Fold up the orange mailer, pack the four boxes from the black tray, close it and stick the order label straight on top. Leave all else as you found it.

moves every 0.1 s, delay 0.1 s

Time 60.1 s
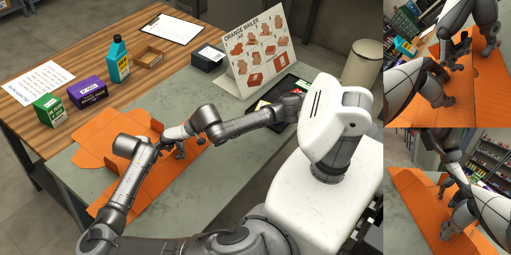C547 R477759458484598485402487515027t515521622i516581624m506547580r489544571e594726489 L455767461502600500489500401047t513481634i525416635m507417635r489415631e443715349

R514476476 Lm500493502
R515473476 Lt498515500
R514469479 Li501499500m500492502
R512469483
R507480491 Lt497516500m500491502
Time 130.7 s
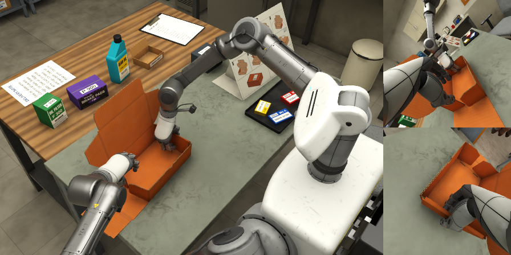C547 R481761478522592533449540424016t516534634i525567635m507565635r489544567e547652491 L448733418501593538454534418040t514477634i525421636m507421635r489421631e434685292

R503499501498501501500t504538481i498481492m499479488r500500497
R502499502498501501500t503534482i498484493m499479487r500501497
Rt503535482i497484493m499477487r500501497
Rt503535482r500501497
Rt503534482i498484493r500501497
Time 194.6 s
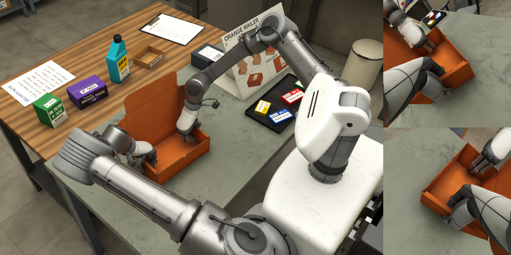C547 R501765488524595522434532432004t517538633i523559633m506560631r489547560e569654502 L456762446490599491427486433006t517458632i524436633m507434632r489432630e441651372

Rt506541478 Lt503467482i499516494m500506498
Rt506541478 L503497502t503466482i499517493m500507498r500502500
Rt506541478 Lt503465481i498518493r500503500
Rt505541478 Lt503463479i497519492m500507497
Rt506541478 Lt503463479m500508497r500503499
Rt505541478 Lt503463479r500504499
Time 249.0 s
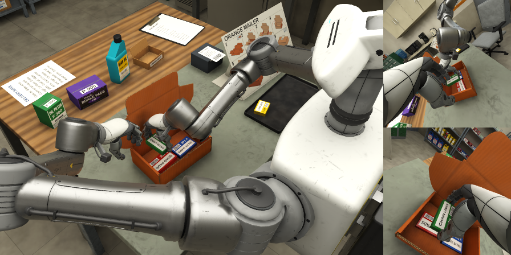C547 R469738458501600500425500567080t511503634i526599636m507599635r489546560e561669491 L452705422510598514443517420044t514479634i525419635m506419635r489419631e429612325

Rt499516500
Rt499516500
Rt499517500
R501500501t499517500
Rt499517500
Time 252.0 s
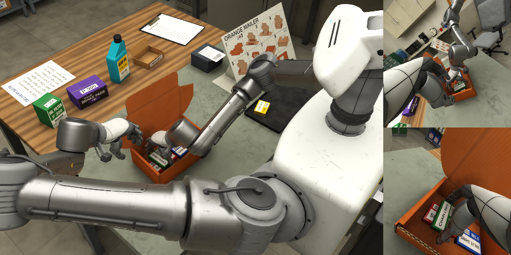C547 R469760458500600500425500566097t509494634i526608636m507608635r489545563e562682485 L453704423510598514443517420044t514479634i525419635m506419635r489419631e429612325

Rr500500505
R501496500
R501477500r500500502
R502457500e499477513
R508451504500497500500e505470519
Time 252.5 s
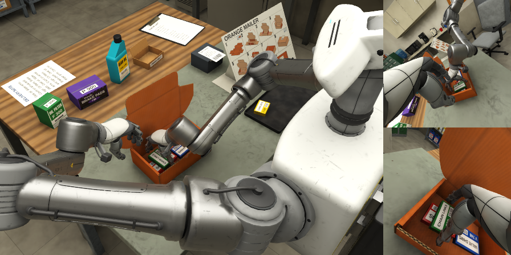C547 R469756458500600500425500566099t509493634i526609636m507609635r489544571e562680486 L452704423510598514443517420044t514479634i525419635m506419635r489419631e429612325

R516455510500493500500e515468523
R526468517500487499500e529471525
R534482522500483499500e541473525
R537492525499482500500e546475522
R538497525499482500500e547477518
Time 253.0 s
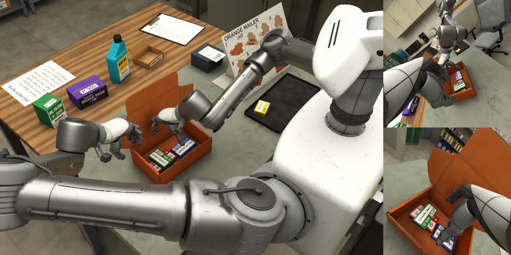C547 R479737465500600501415500552099t509493634i526609636m507609635r489544571e574664499 L452704423510598514443517420044t514479634i525419635m506419635r489419631e429612325

R538500525500482500500e546477514
R538500525499482500500
R538501524499482499500
R538501524499482499500
R537500525499482500500
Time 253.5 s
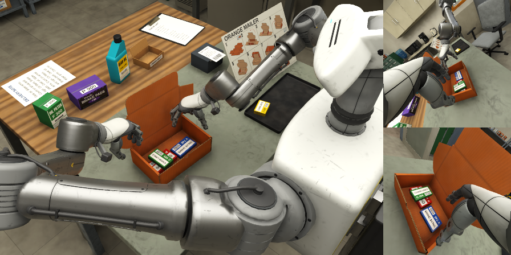C547 R499737479500600501402500521099t509493634i526609636m507609635r489544571e599652506 L453704423510598514443517420044t514479634i525419635m506419635r489419631e429612325

R537500525499482500500
R537501525500482500500
R537500525500482500500
R537500524499482500500
R537500524499482500500
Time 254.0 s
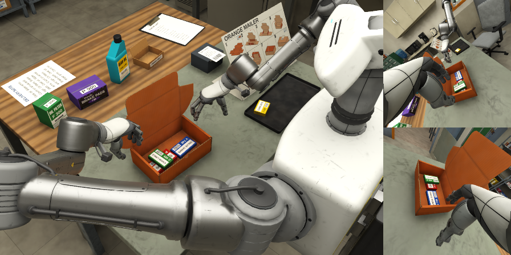C547 R518737493500600501401500486099t509493634i526609636m507609635r489544571e614636507 L453704423510599514443517420044t514479634i525419635m506419635r489419631e429612325

R537500525500482499500
R537500525500483499500e480469500
R537499525500482499500e490482499
R538500524499482499500e496496500
R538501524499482499500e503504500
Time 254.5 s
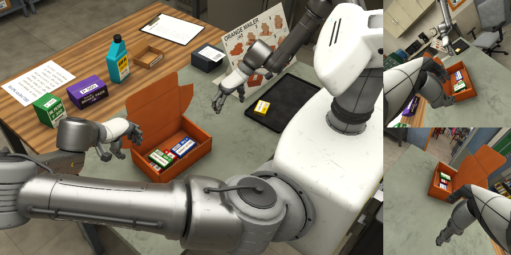C547 R538737507498600501411499454099t509493634i526609636m507609635r489544571e612619506 L453704423510599514443517420044t514479634i525419635m506419635r489419631e429612325

R537500524500482499500e508510500
R538501524500482498500e510515500
R538501524500481498500e510518500
R538501524499482499500e508520500
R537501524499482499500e506522500
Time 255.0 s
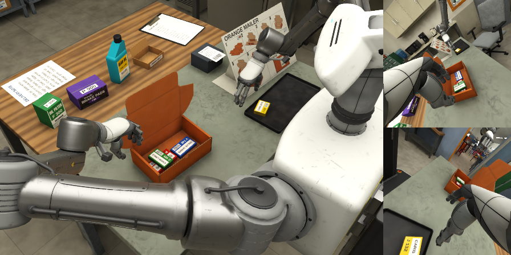C547 R557738521499600501432500427099t509493634i526609636m507609635r489544571e618624506 L453704423510599514443517420044t514479634i525419635m506419635r489419631e429612325

R537500524500482499500e505522500
R535500522500483499500e500519501
R522500513500490499500
R507499503
R502499498500499498500
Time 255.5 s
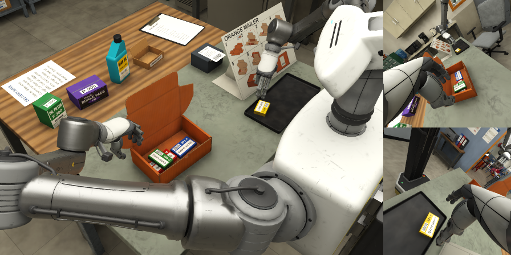C547 R574739533498600500455499410099t509493634i526609636m507609635r489544571e622633506 L453704423510599514443517420044t514479634i525419635m506419635r489419631e429612325

hold
hold
hold
hold
hold
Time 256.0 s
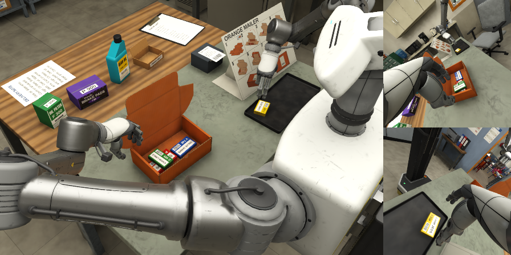C547 R575739533500600500456500410099t509493634i526609636m507609635r489544571e621633506 L453704423510599514443517420044t514479634i525419635m506419635r489419631e429612325

R499498498
hold
R500499498
hold
hold
R502520498t500502500i500498500m500498500
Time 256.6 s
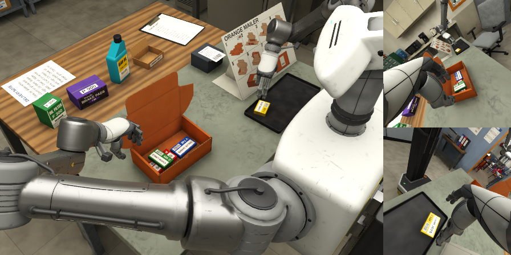C547 R575739532500600500456500410099t509493634i526609636m507609635r489544571e621633506 L453704423510599514443517420044t514479634i525419635m506419635r489419631e429612325

R503541498t500504501
R502550498t500516502i499493501m499492500r500500498
R501547499t500500499i500500499m500499500r500500501
R501533498t499505500i500497500m500496500r500500499
R501518497t499492498i500503499m500503500r500500501
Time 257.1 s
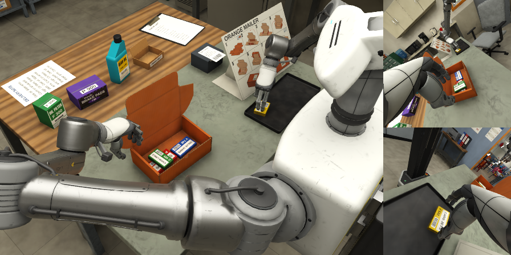C547 R575758533500600499456499410084t511503636i525603636m507603635r489544570e615649506 L453704423510599514443517420044t514479634i525419635m506419635r489419631e429612325

R500510497i500502500
R500508498t499495499
R500505499
R500502499
hold
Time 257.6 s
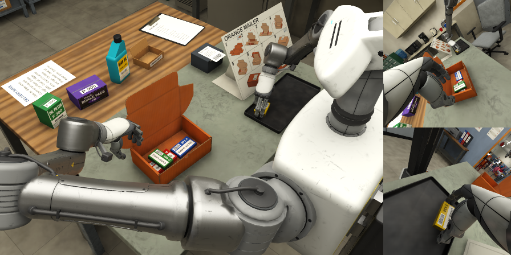C547 R576766532500600499456500410094t510496634i525606636m507606635r489544571e613655505 L453704423510599514443517420044t514479634i525419635m506419635r489419631e429612325

hold
hold
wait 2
R499498499
hold
R500498498
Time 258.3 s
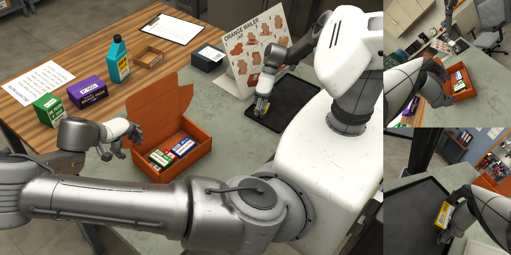C547 R576766532500600500456500410094t510496634i525606636m507606635r489544571e613655505 L453704423510599514443517420044t514479634i525419635m506419635r489419631e429612325

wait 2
Rt500503500i500497500m500497500
Rt501504500i500496500m500495500
Rt501504500i500496500m500495500
Rt501504500i500496500m500495500
Rt501504500i500496500m500495500
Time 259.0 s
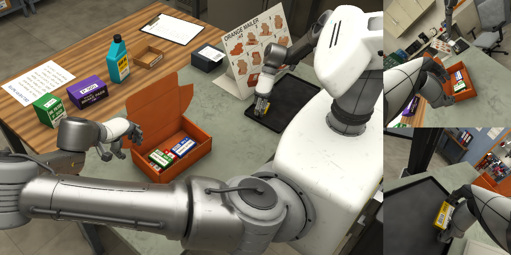C547 R575766532500600500456500410086t510500634i525602636m507602635r489544571e613655505 L453704423510599514443517420044t514479634i525419635m506419635r489419631e429612325

Rt501504500i500496500m500495500
Rt501504500i500496500m500495500
Rt501504500i500496500m500495500
Rt501504500i500496500m500495500
Rt500499500i500496500m500501500
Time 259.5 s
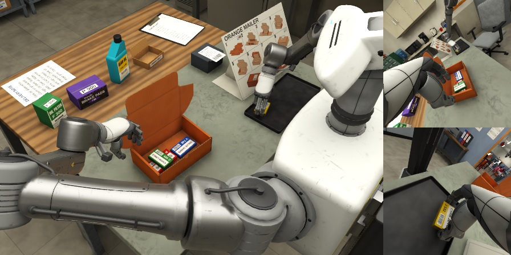C547 R575766532500600500456500410073t511506634i525595636m507594635r489544571e613655505 L453704423510599514443517420044t514479634i525419635m506419635r489419631e429612325

Ri500496500m500501500
Rt500506500i500499500m500498500
Rt501514500i500497500m500493499r500500497
Rt501520499i500494500m500491499
Rt501519499i499492500m500491499r500500497
Rt501519499i499490500m500489499r500500497
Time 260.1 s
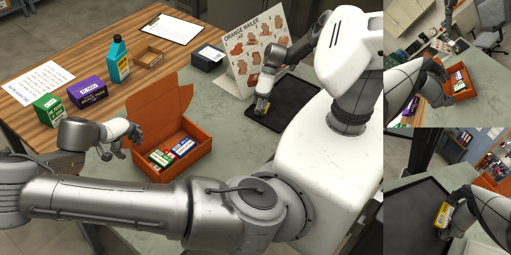C547 R575766532500600500456500410070t512507634i526594635m507594635r489544569e613655505 L453704423510599514443517420044t514479634i525419635m506419635r489419631e429612325

Rt501518499r500500497
Rt501518499r500500497
Rt501519499r500501497
Rt501519499r500501497
Rt501519499r500501497
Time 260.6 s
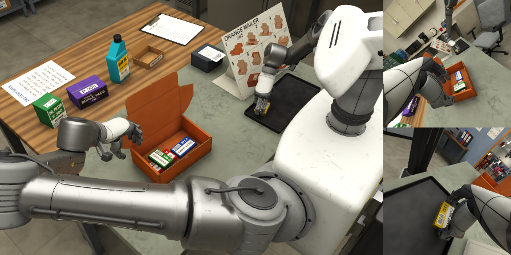C547 R575766532500600500456500410069t512508634i526593636m507593636r489544564e613655505 L453704423510599514443517420044t514479634i525419635m506419635r489419631e429612325

Rt501519499
R500493498t501519499r500501498
R500484498t501519499
R501471499t501519499r500501499
R500457499t501519499e509466503
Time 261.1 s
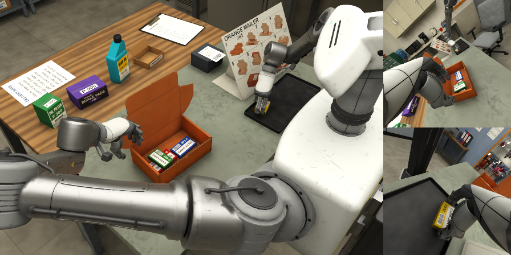C547 R575763532500600500456500410069t512507634i526593636m507593636r489546560e615652505 L453704423510599514443517420044t514479634i525419635m506419635r489419631e429612325

R496451496500503500500t501519499e509460503
R489453491500507500500t501519499
R482463486499511500500t501519499
R476477483499515500500t501519499
R472489482499517501500t501519499
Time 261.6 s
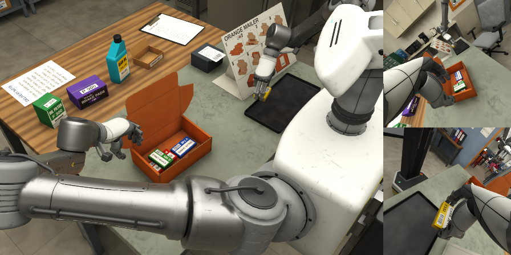C547 R571740529500600501448501415069t512507634i526593636m507593636r489546560e622632505 L453704423510599514443517420044t514479634i525419635m506419635r489419631e429612325

R471495481500518501500t501519499
R471497480500518500500t501519499
R471498480500518501500t501519499
R471499480500518501500t501519499
R472499480500518501500t501519499
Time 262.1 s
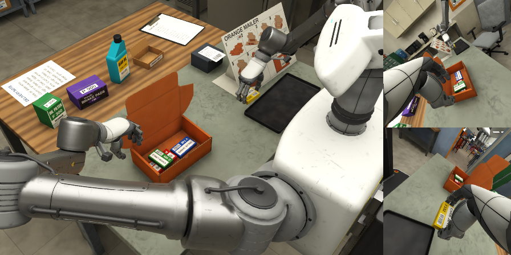C547 R555738519500600500423501437069t512507634i526593636m507593636r489546560e625628505 L453704423510599514443517420044t514479634i525419635m506419635r489419631e429612325

R471499480500518501500t501519499
R471499481500518501500t501519499
R471500481500517501500t501519499
R471500480500517501500t501519499
R471499480501518500500t501519499
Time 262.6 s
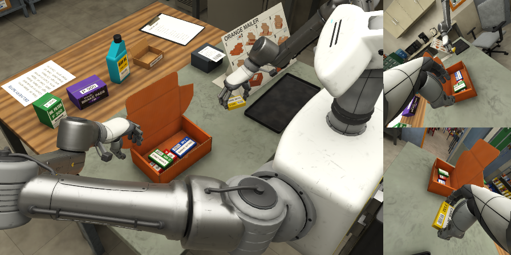C547 R539738509500600500406500466069t512507634i526593636m507593636r489546560e623628505 L453704423510599514443517420044t514479634i525419635m506419635r489419631e429612325

R472499480501518500500t501519499
R472500480501518501500t501519499
R471500481501518501500t501519499
R471500480500517500500t501519499
R471499480500517500500t501519499
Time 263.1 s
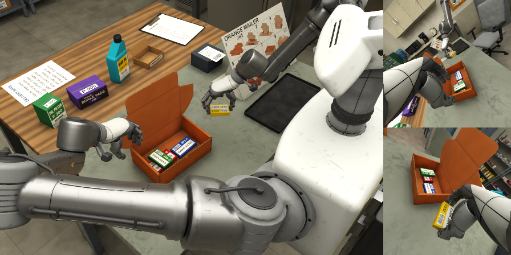C547 R524738499500600500400500500069t512507634i526593636m507593636r489546560e614630507 L453704423510599514443517420044t514479634i525419635m506419635r489419631e429612325

R471499480501518500500t501519499
R471500480501518500500t501519499
R472500480501517500500t501519499
R472500480501517500500t501519499
R472500481501518500500t501519499
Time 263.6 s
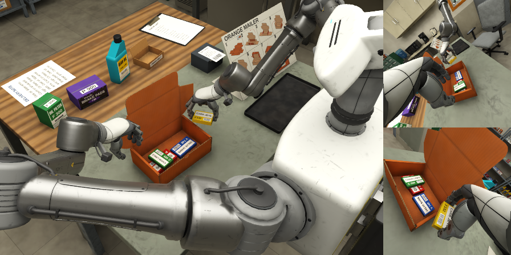C547 R508738489500600499405501532069t512507634i526593636m507593636r489546560e599636508 L453704423510599514443517420044t514479634i525419635m506419635r489419631e429612325

R471500480501518500500t501519499
R471500480501518500500t501519499e455514492
R471500480501517500500t501519499e455512490
R478500485501513500500t501519499
R490500492t501519499
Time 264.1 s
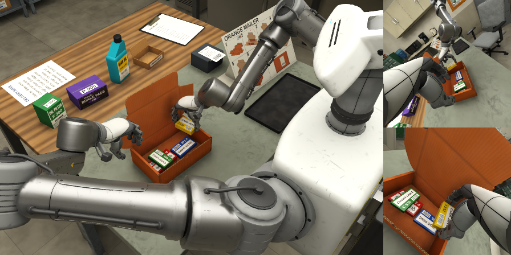C547 R492738479500600500422501562069t512507634i526593636m507593636r489546560e578643505 L453704423510599514443517420044t514479634i525419635m506419635r489419631e429612325

Rt501519499
Rt501519499
Rt501519499
Rt501519499
Rt501519499
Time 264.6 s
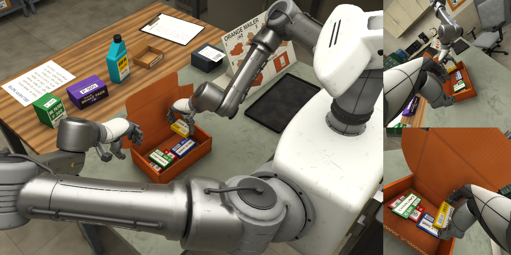C547 R489738477500600500425500566069t512507634i526593636m507593636r489546560e574645503 L453704423510599514443517420044t514479634i525419635m506419635r489419631e429612325

R501500501t501519499
R501500501t501519499
Rt501519499
Rt501519499
R501499499500501500500t501519499
R501501499t501519499
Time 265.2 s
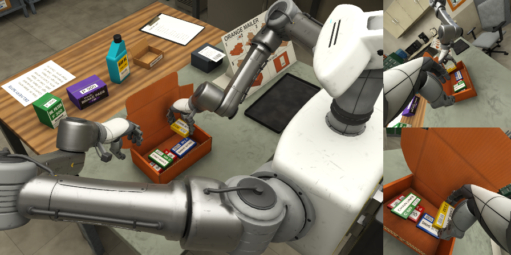C547 R489739477500600500425500566069t512507634i526593636m507593636r489546560e574645503 L453704423510598514443517420044t514479634i525419635m506419635r489419631e429612325

R501512500t501519499
R501524500t501519499
R502529499t501519499e496521495
R501529499t501519499e496521494
R501529500t501519499e498522494
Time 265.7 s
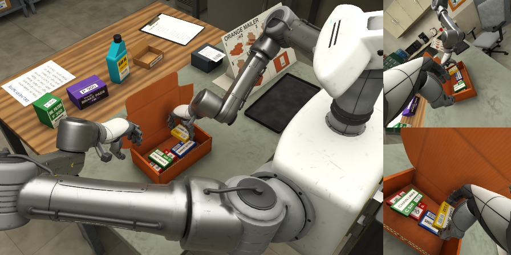C547 R489748477501600500425501567069t512507634i526593636m507593636r489546560e573652502 L453704423510598514443517420044t514479634i525419635m506419635r489419631e429612325

R502528499t501519499e497522493
R502522499t501519499e497517494
R501515499t501519499e498511496
R501507500500500501500t501519499
Rt501519499
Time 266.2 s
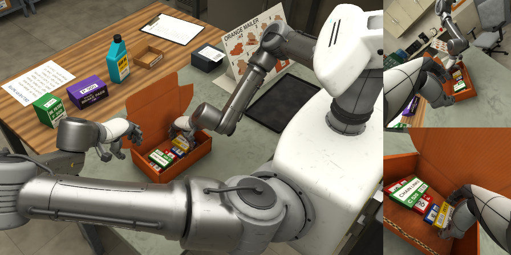C547 R489761477501600500425501567069t512507634i526593636m507593636r489546560e572661499 L453704423510598514443517420044t514479634i525419635m506419635r489419631e429612325

Rt501519499
Rt501519499
Rt501514500i500494500m499492499
Rt500505500i500498500m500497500
Rt500499500i500501500m500501500
hold
Ri500501500m500501500
Rt500499500i500501500m500501500
Rt500498500i500503500m500503500
Rt499494500i500506500m500507500r500499503
